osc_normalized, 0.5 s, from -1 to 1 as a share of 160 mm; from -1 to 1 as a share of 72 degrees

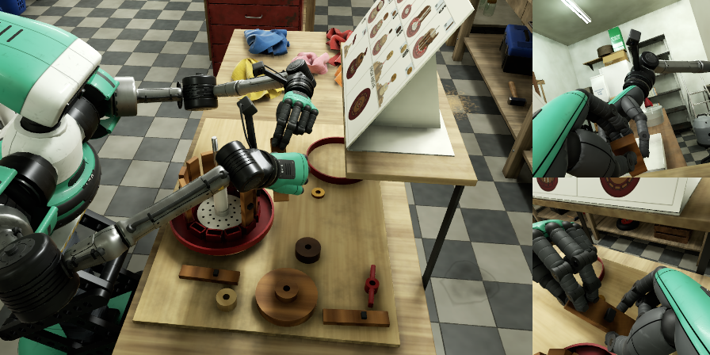R 604 -57 239, -25 65 -71, 96 25 -11, 13, tips 15 29 124, 16 68 125, 6 45 62, -10 42 56, -22 42 51. L 598 -12 271, -24 -77 -59, -24 64 -73, 13, tips 15 -31 124, 23 -60 126, 6 -60 126, -10 -40 66, -21 -39 60. Base. Camera 652 -749 826, -8 75 -66, 99 10 -1

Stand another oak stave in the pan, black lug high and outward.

[0.000, 0.000, 0.000, 0.000, 0.000, 0.000, 1.00, 0.000, 0.000, 0.000, 0.000, 0.000, 0.000, 0.000, 0.000, 0.000, 0.000, 0.000, 0.000, 0.000, 0.000, 0.000, 0.000, 0.000, 0.000, 0.000, 0.000, 0.000, 1.00, 0.000, -0.056, -0.015, -0.004, 0.027, -0.009, 0.001, 0.027, -0.014, 0.000, 0.000, -0.014, 0.000, 0.000, 0.000, 0.000, 0.000, 0.000]
